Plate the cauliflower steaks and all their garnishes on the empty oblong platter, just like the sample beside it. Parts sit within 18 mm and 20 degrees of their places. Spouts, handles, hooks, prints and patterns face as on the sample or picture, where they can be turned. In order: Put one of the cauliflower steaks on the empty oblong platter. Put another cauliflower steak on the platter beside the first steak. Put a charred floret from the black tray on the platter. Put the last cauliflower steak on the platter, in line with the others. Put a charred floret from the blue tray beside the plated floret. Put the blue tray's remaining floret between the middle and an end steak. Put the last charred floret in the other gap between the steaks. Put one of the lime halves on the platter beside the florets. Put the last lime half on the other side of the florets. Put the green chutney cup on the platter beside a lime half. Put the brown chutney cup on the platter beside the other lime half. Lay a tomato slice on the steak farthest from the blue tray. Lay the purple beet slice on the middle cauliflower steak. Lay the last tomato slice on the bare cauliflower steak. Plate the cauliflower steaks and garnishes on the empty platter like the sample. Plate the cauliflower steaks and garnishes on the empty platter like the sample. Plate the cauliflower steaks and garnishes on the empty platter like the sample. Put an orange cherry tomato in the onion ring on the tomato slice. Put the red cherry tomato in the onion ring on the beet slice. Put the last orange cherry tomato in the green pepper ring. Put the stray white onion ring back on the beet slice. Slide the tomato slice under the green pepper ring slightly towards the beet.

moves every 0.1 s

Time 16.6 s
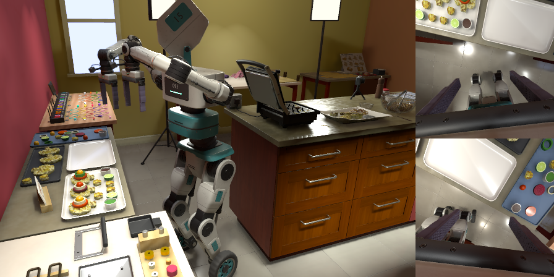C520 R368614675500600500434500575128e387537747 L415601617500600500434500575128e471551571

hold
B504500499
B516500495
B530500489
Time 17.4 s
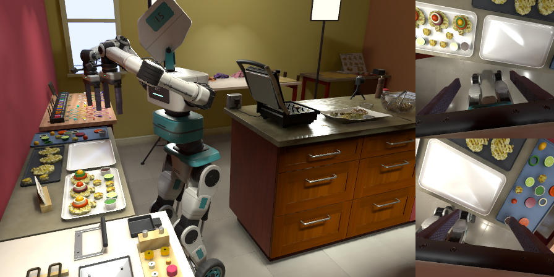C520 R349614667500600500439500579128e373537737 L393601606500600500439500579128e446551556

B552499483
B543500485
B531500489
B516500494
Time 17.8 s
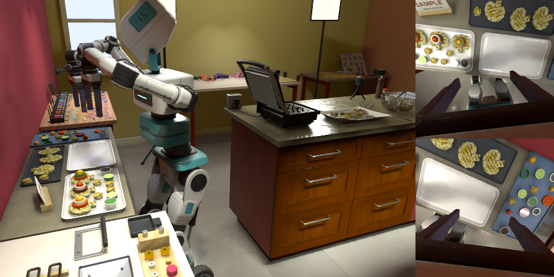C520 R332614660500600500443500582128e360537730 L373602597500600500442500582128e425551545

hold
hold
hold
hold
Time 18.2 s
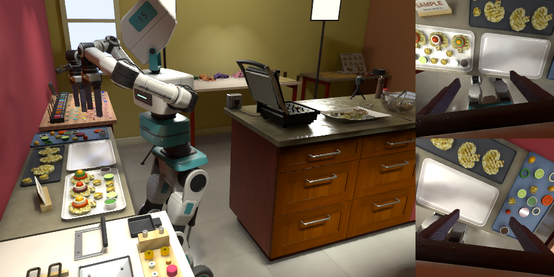C520 R333614660500600500443500582128e360537730 L374601598500600500443500582128e424551545

hold
hold
hold
L507496491
L516492481e520492485
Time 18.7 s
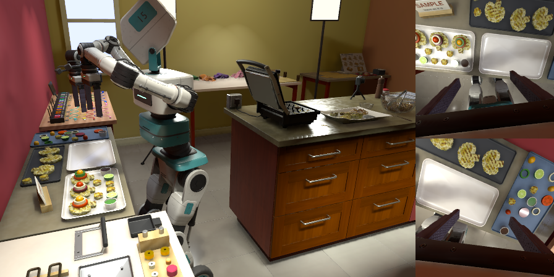C520 R333614660500600500443500582128e360537730 L374601597500600500443500582128e426551544

L525493472e532489478
L531495465e537496472
L534498461e538505470
L534499461e539509472
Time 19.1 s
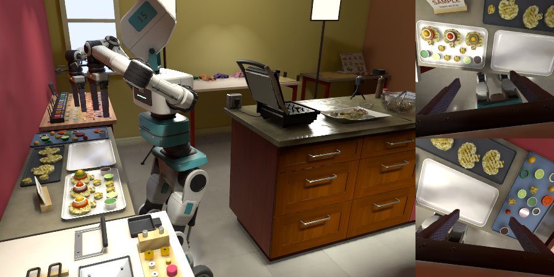C520 R333614660500600500443500582128e360537730 L388598582499600500442499582128e442550532

L534500461e543505476
L534500461e547501481
L534500462e546507483
L534500462e542514485
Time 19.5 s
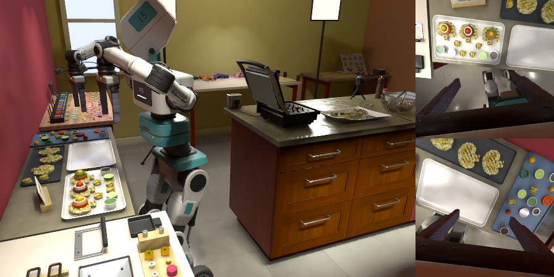C520 R333614660500600500443500582128e360537730 L401599567499600500443499582128e462553523

L533499461e542514488
L533499461e545510493
L534500461e544511496
L534501462e540516497
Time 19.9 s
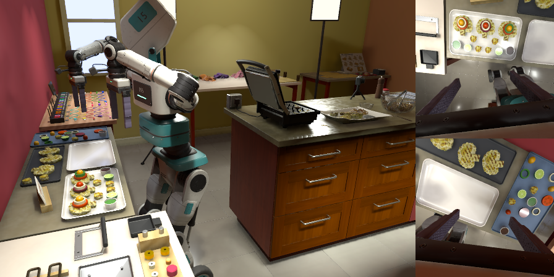C520 R333614660500600500443500582128e360537730 L416598550499600501443499582128e482559519

L532502463
L529504466
L522506474
L514507483e517509502
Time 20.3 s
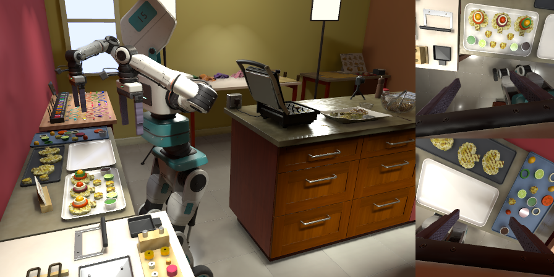C520 R333614660500600500443500582128e360537730 L431600534499600501443499582128e497567519

L507505491e509502502
hold
hold
hold
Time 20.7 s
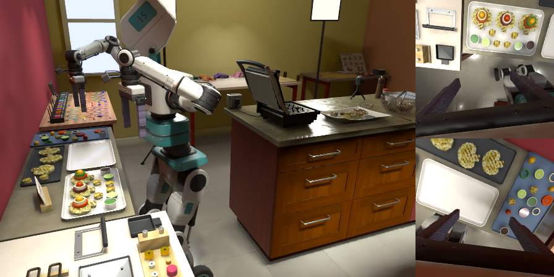C520 R333614660500600500443500582128e360537730 L433601532500600500443500582128e499568520

R500500501
R498500505500502500500
R495500511500505501500
R492501519500509501500
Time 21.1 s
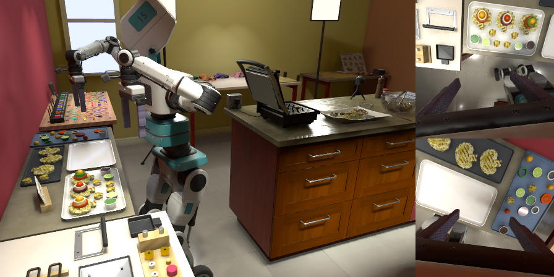C520 R332614662500600500444500583128e361538732 L433601531500600500442500582128e499568520

R491502526499512501500
R492505530499514501500e506524527
R493509532499515500500e505530528
R494514532499517499500e505534527
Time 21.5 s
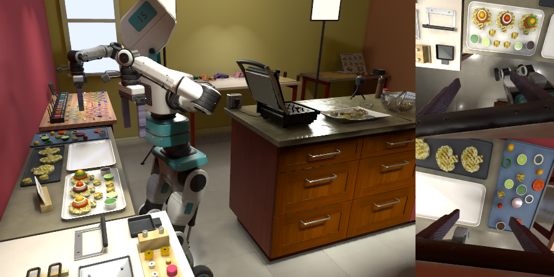C520 R328616675499600498464501593128e363548743 L433601532500600500443500582128e499568520

R497518529499517498500e503539524
R499522523500516497500e499544520
R501525516500514497500e496546514
R503527507500512497500e492548507
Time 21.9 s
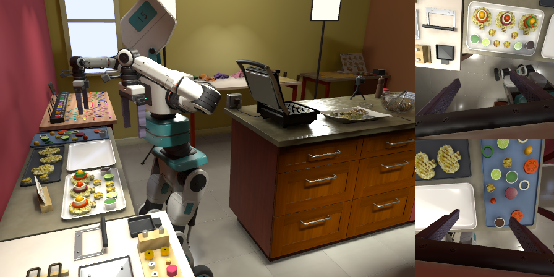C520 R327624684501600496485504599128e363568752 L433601532500600500442500582128e499568520

R504526498500509497500e488546500
R503524492501507498500e485544493
R503521486502505499500e482541487 Le499500500
R503517482502503500500e481536483
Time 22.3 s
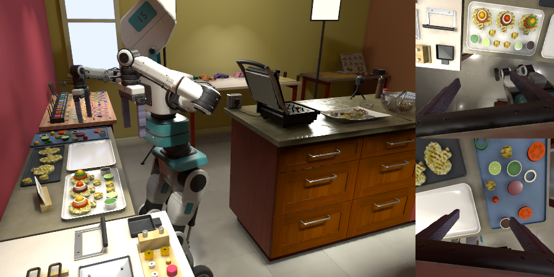C520 R329636682505600496500504600128e357587750 L433601532500600500442500582128e499568520

R501511480502502502500e481528480
R501509481502501502500e483521480
R500505482502500503500e485515481
R500503486
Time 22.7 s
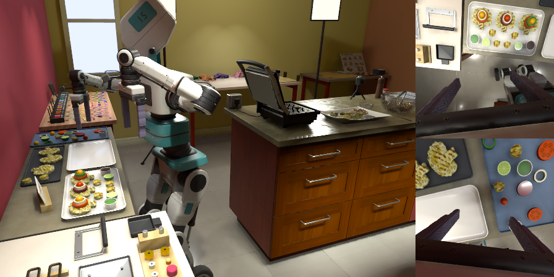C520 R329640673501600499501501600128e349598741 L433601532500600500442500582128e499568520

R500502491501500501500
R500501496500500501500
hold
hold
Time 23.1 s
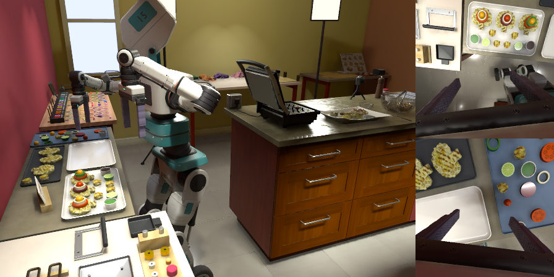C520 R329640671500600500501500600128e348600739 L433601532500600500442500582128e499568520

hold
hold
R497507490500501500476e494501492
R493514479500503500500e488504483
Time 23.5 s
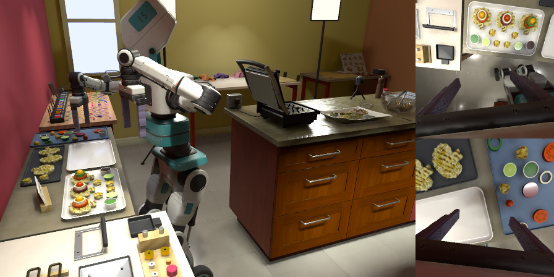C520 R328643668500600500502500600128e347600738 L433601532500600500442500582128e499568520

R488518468500504500500e483506475
R485521461500504500500e480504468
R484520457500503500500e480505463
R484516455499503501500e482502462
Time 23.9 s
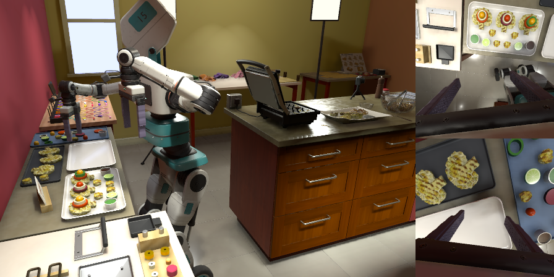C520 R322651650501600501508499600104e338602723 L433601532500600500442500582128e499568520

R483511453499504501500e483501457
R482507453499504501500e486503456
R483504452499504501500e488497455
R483501452499504501500e490492454
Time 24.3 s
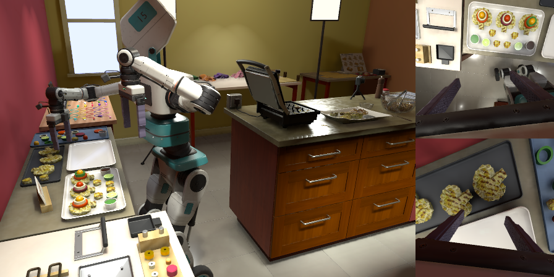C520 R315654630501600501514499599104e332602703 L433601532500600500442500582128e499568520

R483501455499503501500e494496455
R485503459499503500500
R488506468499503500500
R492507478499503501500
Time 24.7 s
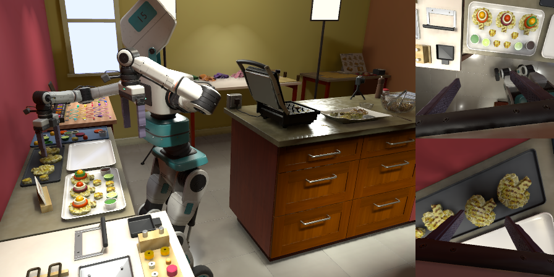C520 R309656613501600501519499598104e331601685 L433601531500600500442500582128e499568520

R496505489499502501500
hold
hold
R500500500
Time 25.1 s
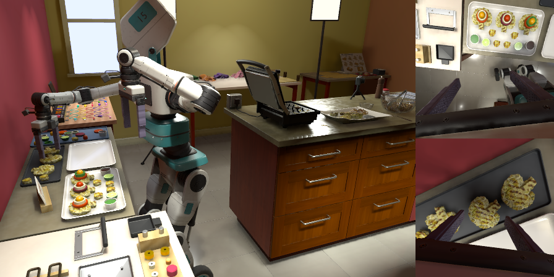C520 R309657612500600500520500598104e331601682 L433601532500600500443500582128e499568520

R500502500
R500512500500501500500
R500522500
R500521499
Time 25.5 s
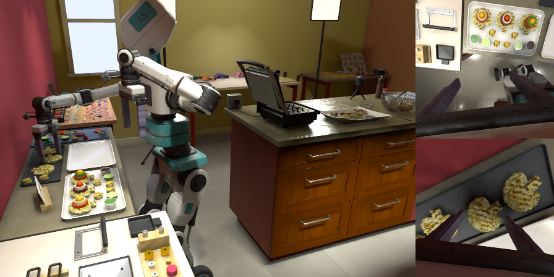C520 R309663612500600500521500598104e332603682 L433601532500600500442500582128e499568520

R500513500500500500486
R500505500
hold
hold
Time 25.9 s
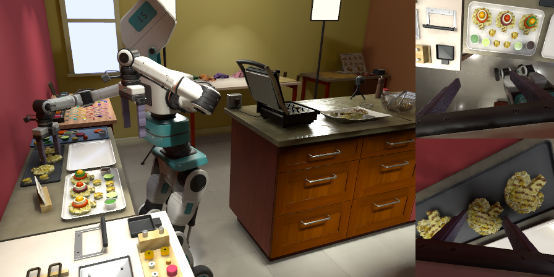C520 R309665612500600500521500598092e332605682 L433601532500600500442500582128e499568520

hold
R500497500
R500493500
R501486500
R503482502500502500500
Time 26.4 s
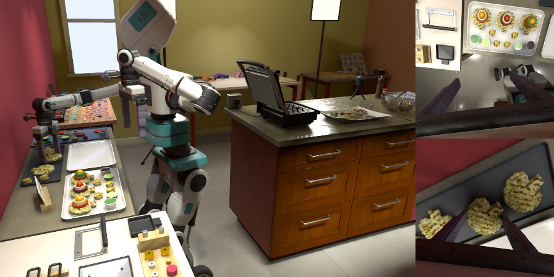C520 R309663612500600500521500598091e332604683 L433601532500600500442500582128e499568520

R510482504500509500500
R517484507500518500500
R521488509500528500500
R522493510500535500500e500501515
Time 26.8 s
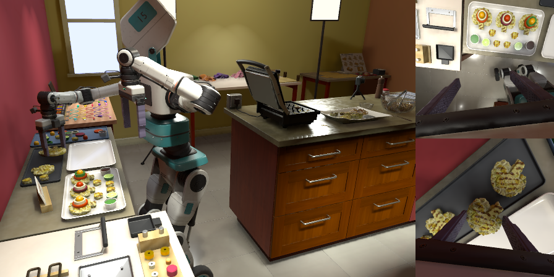C520 R315655615500600500546500589091e331603687 L433601532500600500442500582128e499568520

R524497510500538500500e499496515
R524498511500539499500e500499514
R524498511500540499500e500498514
R524500510500540499500e500497512
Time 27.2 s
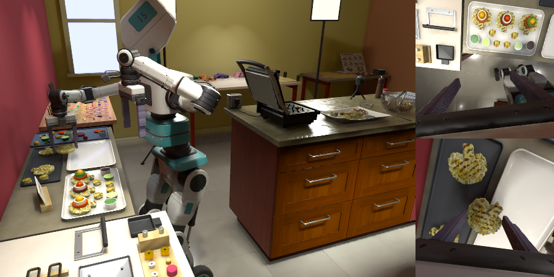C520 R324655619500600500584500555091e331602693 L433601532500600500442500582128e499568520

R524501510500539500500e501500511
R524502510500539500500e501502510
R523503510500539499500e502506508
R520505509500538499500e503508507
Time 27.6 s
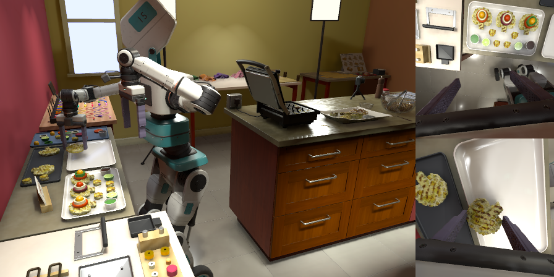C520 R336656624500600500600500490091e331603698 L433602532500600500442500582128e499568520

R514507506500531500500
R508508503501522500500
R503505501501512499500
hold
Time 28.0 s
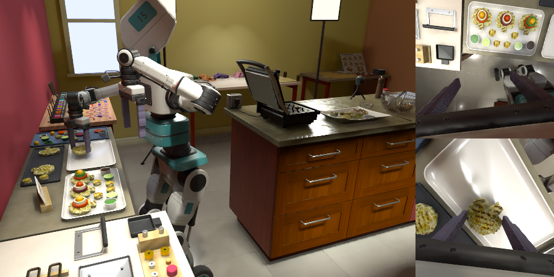C520 R340659626500600500590500456091e332605699 L433601532500600500442500582128e499568520

hold
hold
R500508500500499500500
R501515500
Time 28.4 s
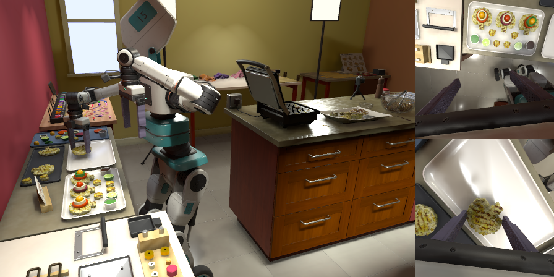C520 R340660626500600500590500457091e333606699 L433601532500600500442500582128e499568520

R501514500499499500500
R500509500499499501511
R500505500
hold
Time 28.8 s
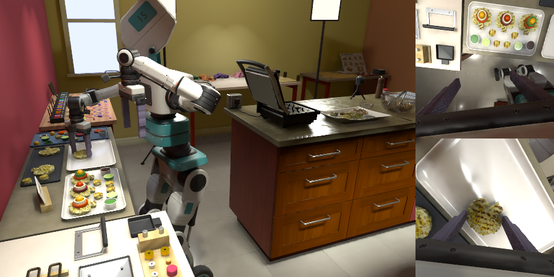C520 R340665626500600500591500458091e333608700 L433601532500600500442500582128e499568520

hold
hold
hold
R500499500
R500496500
